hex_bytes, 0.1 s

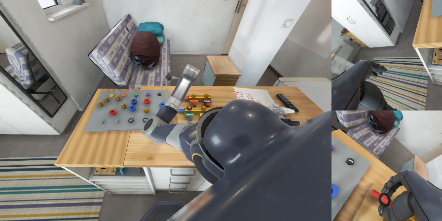R 98 528 631, 0 100 0, 0 0 100, 25, tips 15 27 124, 24 66 125, 6 67 125, -10 43 55, -22 42 51. L -508 486 -36, 0 100 0, 71 0 -71, 96, tips 15 12 123, 21 -106 124, 4 -106 125, -13 -107 122, -28 -104 102. Base. Head -45 48. Camera 1551, 0 74 67, 100 0 0

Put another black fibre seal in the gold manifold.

6F686B7EC800806879E47800800800800800800800800800800800800800800800800800800800800800000800800800800800800800800800800800800800800800800800800800800
